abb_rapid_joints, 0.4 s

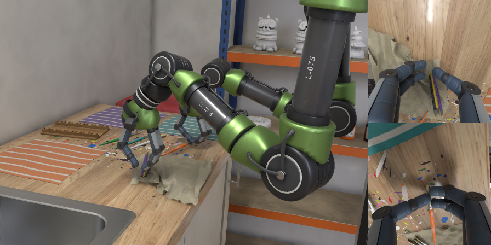R joints 2 -15 125 -9 -72 -167, 423 -247 923, -1 0 -100, -97 26 1, 0, tips 0 -7 128, 12 7 131, -12 8 132. L joints -25 -3 121 -16 -82 -158, 453 79 966, -2 0 -100, 100 1 -2, 11, tips 0 13 143, 12 -14 145, -12 -14 145. Torso joints 697. Base. Camera 86 950 1330, 28 -92 -27, -95 -30 5
T_ROB_R: MoveAbsJ [1.7,-14.7,124.6,-8.8,-71.5,-167.1], vmax, fine, tool0;
T_ROB_R: g_MoveTo 0.0;
T_ROB_R: Set_thumb [0.0,-7.0,128.5];
T_ROB_R: Set_index [11.5,7.4,131.4];
T_ROB_R: Set_middle [-11.5,8.0,131.5];
T_ROB_L: MoveAbsJ [-25.0,-3.1,121.3,-15.9,-82.5,-157.6], vmax, fine, tool0;
T_ROB_L: g_MoveTo 10.5;
T_ROB_L: Set_thumb [0.0,13.4,143.1];
T_ROB_L: Set_index [11.5,-14.1,145.0];
T_ROB_L: Set_middle [-11.5,-14.4,145.0];
Set_torso [696.8];
Set_base [0.0,0.0,0.0];

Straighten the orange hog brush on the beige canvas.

T_ROB_R: Set_thumb [0.0,-1.9,125.9];
T_ROB_R: Set_index [11.5,1.4,127.4];
T_ROB_R: Set_middle [-11.5,2.2,128.1];
T_ROB_L: MoveAbsJ [-26.2,-4.1,116.2,-16.9,-76.8,-154.8], vmax, fine, tool0;
T_ROB_L: g_MoveTo 20.1;
T_ROB_L: Set_thumb [0.0,19.3,145.1];
T_ROB_L: Set_index [11.5,-18.2,146.7];
T_ROB_L: Set_middle [-11.5,-18.4,146.7];
